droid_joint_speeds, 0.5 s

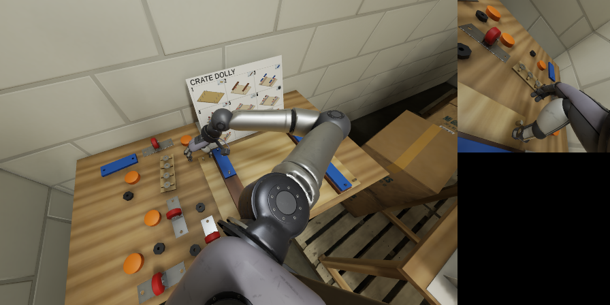R joints 106 103 64 131 -89 -49 -18, 363 -247 74, -1 0 -100, 73 68 -1, 64, tips 12 1 104, 20 77 105, 5 78 105, -9 34 55. Torso joints 734. Base. Head -54 57. Camera 90 -59 593, 32 -44 -84, -81 -58 0

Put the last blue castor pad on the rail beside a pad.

[-0.06, -1.07, -0.01, -0.33, -0.95, -0.08, 2.05, 0.20, 0.000, 0.000, 0.000, 0.000, 0.000, 0.000, 0.000, 0.000, 0.000, 0.000, 0.000, 0.000, 0.000, 0.000, 0.000, 0.000, 0.00, 0.00]
